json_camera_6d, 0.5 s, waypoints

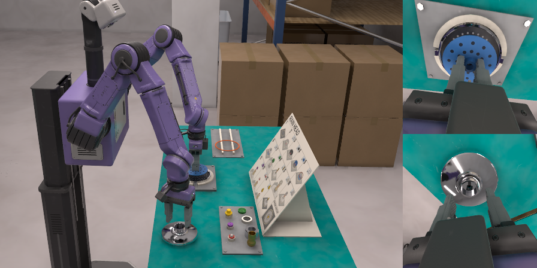R -73 272 1496, -2 91 42, 92 18 -34, 54. L -22 124 1837, -2 91 42, -4 41 -91, 20. Base. Camera 937, 2 -91 -42
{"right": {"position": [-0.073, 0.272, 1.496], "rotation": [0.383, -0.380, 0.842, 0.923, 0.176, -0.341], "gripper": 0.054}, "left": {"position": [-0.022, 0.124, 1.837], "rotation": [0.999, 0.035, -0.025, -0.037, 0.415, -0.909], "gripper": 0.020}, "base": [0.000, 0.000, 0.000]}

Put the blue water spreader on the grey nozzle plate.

{"right": {"position": [-0.073, 0.272, 1.496], "rotation": [0.383, -0.380, 0.842, 0.923, 0.176, -0.341], "gripper": 0.054}, "left": {"position": [-0.024, 0.141, 1.845], "rotation": [0.999, 0.033, -0.026, -0.037, 0.415, -0.909], "gripper": 0.014}, "base": [0.000, 0.000, 0.000]}
